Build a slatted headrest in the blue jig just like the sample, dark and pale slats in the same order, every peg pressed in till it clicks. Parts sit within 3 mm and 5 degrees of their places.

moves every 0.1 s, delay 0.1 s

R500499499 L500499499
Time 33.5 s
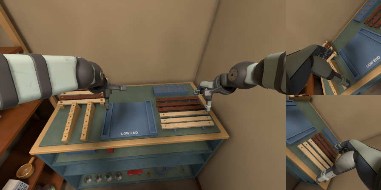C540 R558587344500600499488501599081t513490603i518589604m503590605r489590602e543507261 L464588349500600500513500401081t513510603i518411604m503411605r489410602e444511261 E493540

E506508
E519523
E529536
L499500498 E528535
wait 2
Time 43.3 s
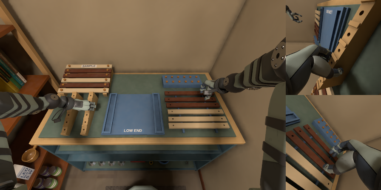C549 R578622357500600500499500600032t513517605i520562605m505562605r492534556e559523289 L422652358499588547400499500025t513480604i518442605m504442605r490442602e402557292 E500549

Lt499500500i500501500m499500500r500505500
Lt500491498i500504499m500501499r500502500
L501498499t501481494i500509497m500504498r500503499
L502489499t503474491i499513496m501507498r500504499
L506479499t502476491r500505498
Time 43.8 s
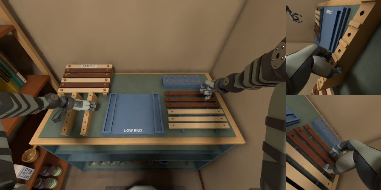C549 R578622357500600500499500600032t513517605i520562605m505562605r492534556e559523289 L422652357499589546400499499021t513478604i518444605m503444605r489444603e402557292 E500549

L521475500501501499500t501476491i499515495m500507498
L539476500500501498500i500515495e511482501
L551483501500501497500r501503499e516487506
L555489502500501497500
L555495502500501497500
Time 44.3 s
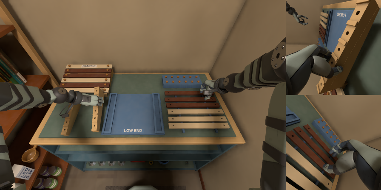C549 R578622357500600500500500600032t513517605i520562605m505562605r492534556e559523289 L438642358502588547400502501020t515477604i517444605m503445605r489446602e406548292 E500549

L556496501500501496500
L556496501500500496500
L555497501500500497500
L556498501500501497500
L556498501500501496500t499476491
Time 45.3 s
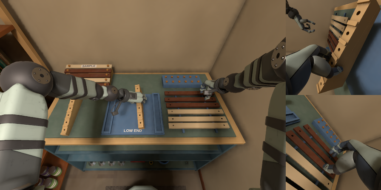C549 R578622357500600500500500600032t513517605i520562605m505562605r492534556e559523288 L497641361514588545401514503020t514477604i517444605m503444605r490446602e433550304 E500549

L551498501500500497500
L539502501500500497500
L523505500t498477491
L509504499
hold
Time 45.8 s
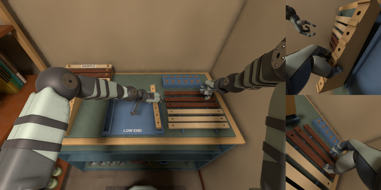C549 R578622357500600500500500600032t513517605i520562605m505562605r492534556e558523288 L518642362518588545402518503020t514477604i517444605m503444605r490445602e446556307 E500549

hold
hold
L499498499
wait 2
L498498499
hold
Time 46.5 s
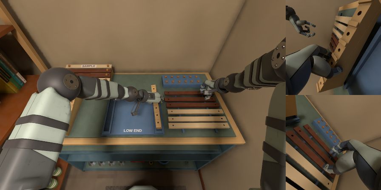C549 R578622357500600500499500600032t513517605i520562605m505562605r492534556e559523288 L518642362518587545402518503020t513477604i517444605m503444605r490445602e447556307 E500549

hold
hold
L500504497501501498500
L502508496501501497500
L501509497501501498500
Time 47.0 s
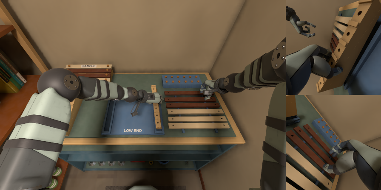C549 R578622357500600500500500600032t513517605i520562605m505562605r492534556e559523289 L518644361520587545402520504021t513477604i517444605m503444605r490445602e447557307 E500549

L500505499
L498503499
hold
L497499498
L496499498500500502500
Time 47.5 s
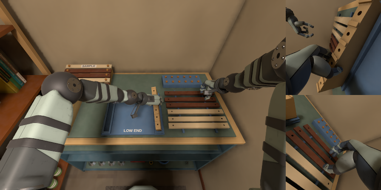C549 R578622357500600500499500600032t513517605i520562605m505562605r492534556e559523288 L518646361521586546402521505021t513477604i517444605m503444605r490445602e447560308 E500549

L499499499500500506500
L503500499500500510500
L505502500500500512500
L506503500500500512500
L505503501500500511500
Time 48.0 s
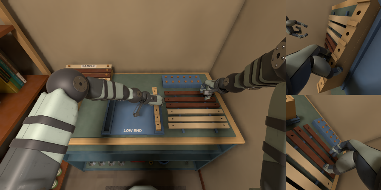C549 R578622357500600500500500600032t513517605i520562605m505562605r492534556e558523289 L519647361509588546400507505020t513477604i517444605m503444605r490445602e452557307 E500549

L504502501500500508500
L502501501500500505500
L500502499
L499501499
hold
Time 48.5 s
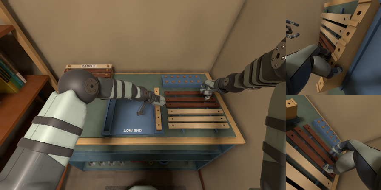C549 R578622357500600500500500600032t513517605i520562605m505562605r492534556e558523289 L521649362500589545400497505020t513477604i517444605m503444605r490445602e459556306 E500549

hold
Lt499488497i500508498m500504499r500502500
L499499499t500501500i500501500m500501500r500501500
L499498499i500499500m500499500r500499500
L499496499
L499488499t499500500i500499500m500499500r500498500
L497477499i500499500m500499500
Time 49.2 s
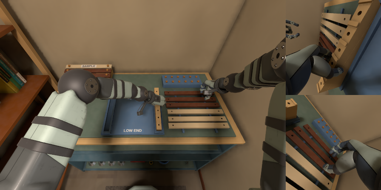C549 R578622357500600500499500600032t513517605i520562605m505562605r492534556e558523289 L521648362499589545400497505024t514479604i517442605m503443605r490444602e459556306 E500549

L486468497t500505500i500495500m500495500r500495500
L472465496500500499500t500508500i500491500m500491500r500491500
L457475496500499499500t500507500
L447489497i500497500m500496500e462486496
L443498497e460493497
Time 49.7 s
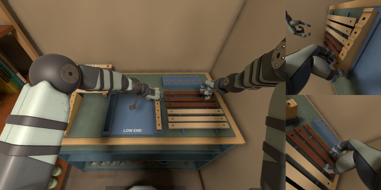C549 R578622357500600500499500600032t513517605i520562605m505562605r492534556e558523289 L510635362500589546400497505039t513486604i517434606m503435605r490436602e451543302 E500549

L443499497
L444499496500499500500
L444499496
L445499496
L445499497501499499500
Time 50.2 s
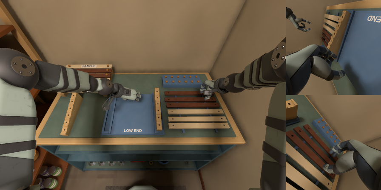C549 R578622357500600500499500600032t513517605i520562605m505562605r492534556e559523289 L481634361499589546400497503041t513487604i517434606m503434605r490434602e431539299 E500549

L444500496
L443499496
L444499497e469506488
L444499497500499500500e469508488
L444499497e472509488
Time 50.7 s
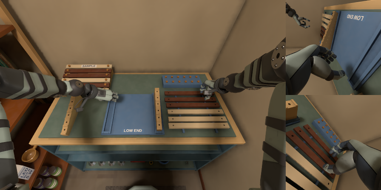C549 R578622357500600500499500600032t513517605i520562605m505562605r492534556e559523289 L452634360499588547400498503041t513487604i517434606m503434605r490434602e414540293 E500549

L445499497e475510489
L444500497500499500500
L445499497
L444500497
L445500497501499500500
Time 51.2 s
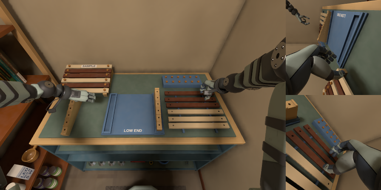C549 R578622357500600500499500600032t513517605i520562605m505562605r492534556e559523289 L422634359499588547400498501041t513487604i517434606m503434605r490434602e401545286 E500549

L448500497
L454502497
L470509497
L487515498
L499511499
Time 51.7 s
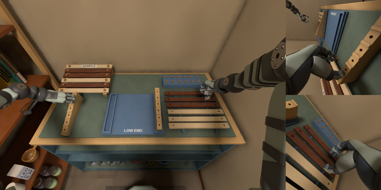C549 R578622357500600500499500600032t513517605i520562605m505562605r492534556e560524289 L397636358499588547400499500041t513487604i517434606m503434605r490434602e392556282 E500549

hold
hold
hold
hold
hold
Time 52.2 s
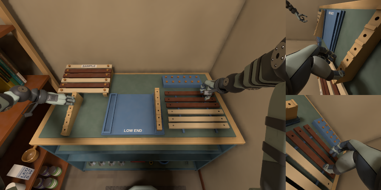C549 R578622357500600500500500600032t513517605i520562605m505562605r492534556e559524289 L396639358499588547400499500041t513487604i517434606m503434605r490434602e391558282 E500549

L502499499
hold
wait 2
L502505498500499501500
L502512498
L502520498
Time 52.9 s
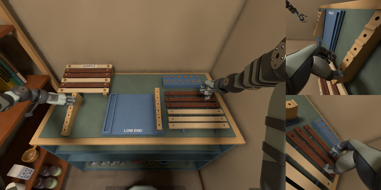C549 R578622357500600500499500600032t513517605i520562605m505562605r492534556e559524289 L397640358498588547400498500041t513487604i517434606m503434605r490434602e392558283 E500549

L501523499
L500521499
L500516499
L501508499
hold
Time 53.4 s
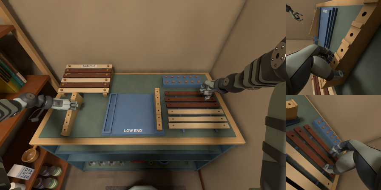C549 R578622357500600500499500600032t513517605i520562605m505562605r492534556e559524289 L397650358498588547400498500041t513487604i517434606m503434605r490434602e392566285 E500549

hold
L501499498
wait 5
L502499499t500496500i500504500m501504500r500504500
L502500499t500495500i500506500m501505500r500505500
Lt500495500i500506500m500505500r500505500
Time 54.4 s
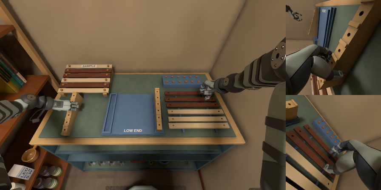C549 R578622357500600500499500600032t513517605i520562605m505562605r492534556e559524289 L397652357498588547400498500039t513487604i517435606m503435605r490435602e392567285 E500549

Lt500496500i500506500m500505500r500506500
Lt500496500i500506500m500505500r500506500
Lt500496500i500506500m500505500r500506500
Lt500496500i500501500m500505500r500506500
Lt500501500m500506500r500504500
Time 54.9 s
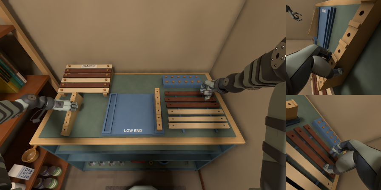C549 R578622357500600500499500600032t513517605i520562605m505562605r492534556e559524289 L397652358498588547400498500025t513480605i517444606m503443606r490444603e392567285 E500549

Lt500498499i500503499m500501499r500502499
L501498499t501488497i500509498m500502498r500503499
L501491499t502477494i500513496m500504498r500503499
L504483499t502473491i500515495m500506498
L517476500500500498500r500504499
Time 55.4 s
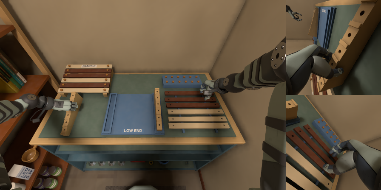C549 R578622357500600500499500600032t513517605i520562605m505562605r492534556e559523289 L397651357498588547400498500022t514480604i518446605m503446605r489447602e392566285 E500549

L531476500499500496500t501474491i499516495m500507498
L542482502499501495500e507484502
L547490502500502495500i498517494
L550495503500502494500
L549496503500501494500
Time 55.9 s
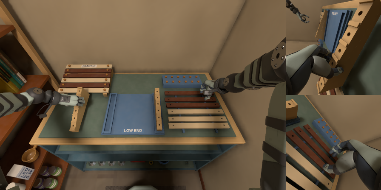C549 R578622357500600500500500600032t513517605i520562605m505562605r492534556e559523289 L413642359504589546400504501021t514479605i518446606m503446605r489447602e395556285 E500549

L549496503500501494500
L548495502500501495500
L548496502500501495500
L544496502500501495500
L533500501500501496500t500474491r501504499
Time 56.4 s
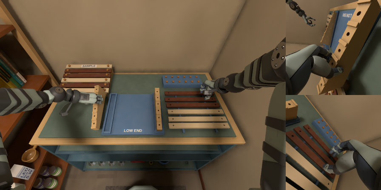C549 R578622357500600500500500600032t513517605i520562605m505562605r492534556e559523289 L438641361514588546401514502020t514479605i516446606m503446605r489448602e401555291 E500549

L519504500500501497500
L508504499
hold
hold
Lt499474491
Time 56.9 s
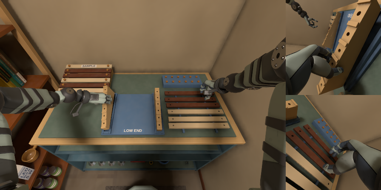C549 R578622357500600500499500600032t513517605i520562605m505562605r492534556e559523288 L448643361518587545402519504020t514479605i516446606m503446605r489448603e405557294 E500549

hold
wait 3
L500498499
hold
hold
Lt498474491m501506498
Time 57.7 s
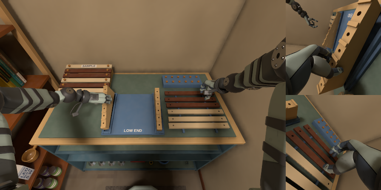C549 R578622357500600500499500600032t513517605i520562605m505562605r492534556e559523289 L448642361518587545402519504020t514479605i516446606m503446605r489448603e404557294 E500549

L501501499501501501500
L503506498501502502500
L503508498501502502500
L502506499
L500503499
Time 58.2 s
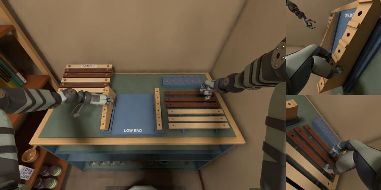C549 R578622357500600500500500600032t513517605i520562605m505562605r492534556e559523289 L449645361518587546402517506021t513479605i516446606m503446605r489447603e405558295 E500549

L499501498
L498500498
L498500498500500502500
L499501499500500505500
L503502499500500508500
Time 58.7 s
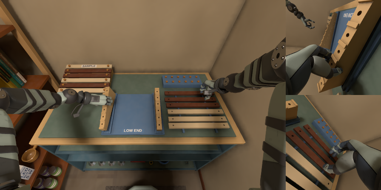C549 R578622357500600500499500600032t513517605i520562605m505562605r492534556e559523289 L448646362516587546401515506020t512479604i516446606m503446606r489447603e406558296 E500549

L506504499500500511500
L507506500499500513500
L506507501499500512500
L504507502499500510500
L503508502499500506500t502475491i501516494
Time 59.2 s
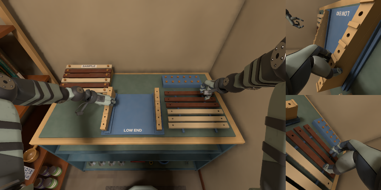C549 R578622357500600500500500600032t513517605i520562605m505562605r492534556e559524290 L450647362500588547400496507020t511479604i516446605m503446605r489446603e414551299 E500549

L502509502
L500510500499499501500
hold
Lt504473491i499513496m500504499
hold
hold
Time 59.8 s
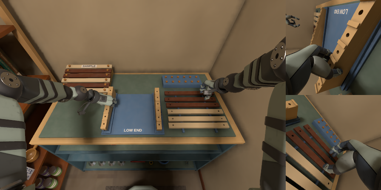C549 R578622357500600500500500600032t513517605i520562605m505562605r492534556e559524290 L451648363496588547400493506021t510481604i518448605m503447605r490448602e417550300 E500549

L500499499
L500492499
L499489499500501498500t505472491i499514495m500505498
L498487498501501495500
L497490497500500494500i499516494
L497494497500500493500
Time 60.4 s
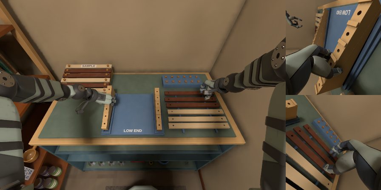C549 R578622357500600500499500600032t513517605i520562605m505562605r492534556e559523288 L451644362499589546400496507021t512479605i518446606m503446606r490448603e415548297 E500549

L497498498500500493500
L497498499500500492500
L498498499500500492500
L498498497500500493500
L497497497501500494500
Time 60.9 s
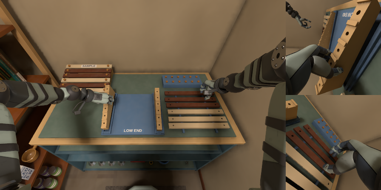C549 R578622357500600500499500600032t513517605i520562605m505562605r492534556e559523288 L450643362511588545401509507021t513479605i519446606m503446606r490448603e409553296 E500549

L497497498501500494500
hold
hold
hold
hold
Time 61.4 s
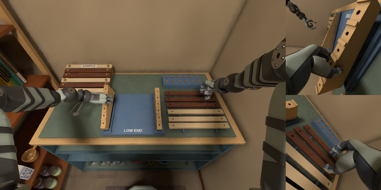C549 R578622357500600500499500600032t513517605i520562605m505562605r492534556e559523289 L449643362518587546402516507021t513479605i519446606m503446606r490448603e406556295 E500549

L501504498499500499500
L501510498
L501511499499500500500
L501506500
L500502499
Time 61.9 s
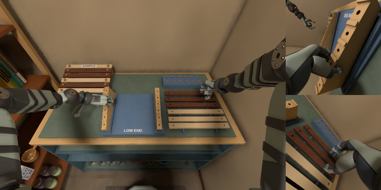C549 R578622357500600500500500600032t513517605i520562605m505562605r492534556e559523288 L449647362518587545402517507021t513479605i519446606m503446606r490448603e406559296 E500549

L499500498t503474490i498517493
L497499498500500501500e497504500
L497499498500500502500
L501499498500500506500
L505501499500500510500
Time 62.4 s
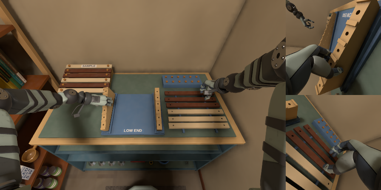C549 R578622357500600500499500600032t513517605i520562605m505562605r492534556e559523289 L448647362517588545401515507021t513479604i517446606m503446606r490448603e406560296 E500549

L507502499500500512500
L507503500500500512500
L506502501500500511500
L505502501500499509500
L503502500
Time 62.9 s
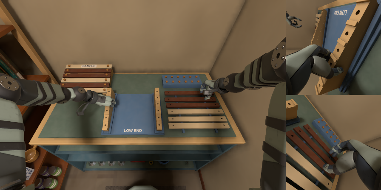C549 R578622357500600500500500600032t513517605i520562605m505562605r492534556e559523288 L451649362499589545400495507021t513479604i517446606m503446606r490448603e414553299 E500549

L502502499
hold
hold
hold
R500509499 L500500499t502480494i500513496m501504498r500503499
R500521499 L500499499t501493499i500504499m500501500r500501500
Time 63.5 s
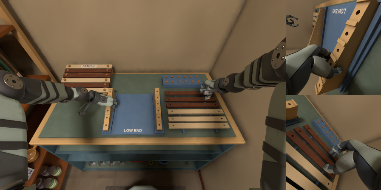C549 R578622357500600500499500600032t513517605i520562605m505562605r492534556e559523289 L451650363497589545400493506021t513479604i517446605m503446606r490448603e417552300 E500549

R500536499 Lt500501500i500499500m500499500r500499500
R500545500 L500497499
R500548499 L500488499i500499500m500499500r500499500
R501544499 L499477498t500500499m500499500r500499500
R500534498 L495464493499496499500t500503500i500498500m500497500r500497500
